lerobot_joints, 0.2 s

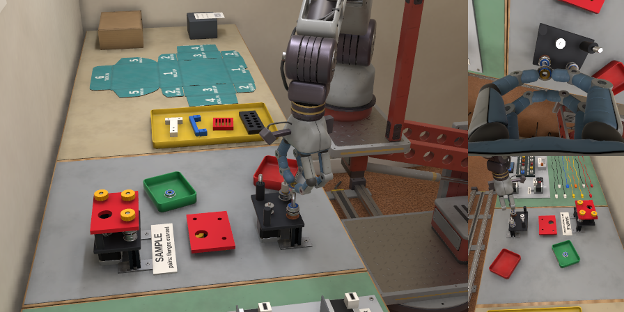R joints -63 32 94 0 55 137, 569 521 923, 0 -1 -100, 27 -96 1, 17, tips 18 -17 131, 18 16 131, -18 6 130, -18 -6 130. Torso joints 342. Camera 839 1392 1502, -14 -86 -50, -99 16 0
{"j1.pos": -63.1, "j2.pos": 31.8, "j3.pos": 93.8, "j4.pos": -0.1, "j5.pos": 54.9, "j6.pos": 137.3, "grip.pos": 13, "thumb_x.pos": 18.5, "thumb_y.pos": -17.1, "thumb_z.pos": 131.0, "index_x.pos": 18.4, "index_y.pos": 15.9, "index_z.pos": 131.0, "middle_x.pos": -18.4, "middle_y.pos": 5.9, "middle_z.pos": 130.2, "ring_x.pos": -18.4, "ring_y.pos": -6.2, "ring_z.pos": 130.1, "t1.pos": 341.5}

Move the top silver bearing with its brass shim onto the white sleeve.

{"j1.pos": -62.2, "j2.pos": 29.5, "j3.pos": 96.8, "j4.pos": -0.1, "j5.pos": 54.2, "j6.pos": 136.5, "grip.pos": 2, "thumb_x.pos": 18.5, "thumb_y.pos": -13.2, "thumb_z.pos": 129.0, "index_x.pos": 18.4, "index_y.pos": 9.3, "index_z.pos": 128.1, "middle_x.pos": -18.4, "middle_y.pos": 2.2, "middle_z.pos": 127.6, "ring_x.pos": -18.4, "ring_y.pos": -2.5, "ring_z.pos": 127.8, "t1.pos": 341.5}
